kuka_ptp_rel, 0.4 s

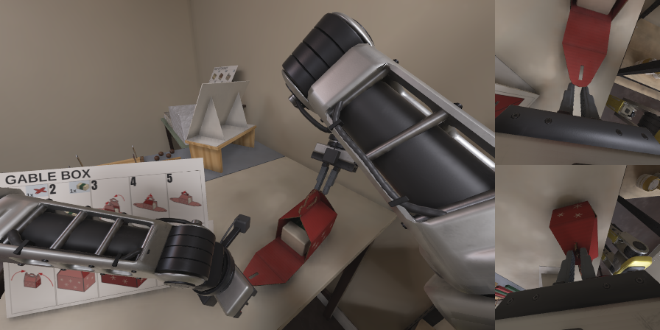R joints 123 -5 122 89 -125 -91 4, 399 -375 160, -14 37 -92, -94 -33 1, 12. L joints 99 9 -108 120 71 -54 -133, 301 -92 55, 13 -38 -92, -94 -33 0, 13. Torso joints 447. Base. Head -22 29. Camera 124 -34 447, 81 -33 -48, -38 -93 0

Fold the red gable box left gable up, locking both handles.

R: PTP_REL {A1 -0.11, A2 0.01, A3 0.07, A4 0.03, A5 0.08, A6 0.13, A7 -0.03}
L: PTP_REL {A1 4.19, A2 -2.38, A3 5.31, A4 -3.86, A5 6.98, A6 -0.65, A7 -2.87}
SET_torso({t1 1.1})
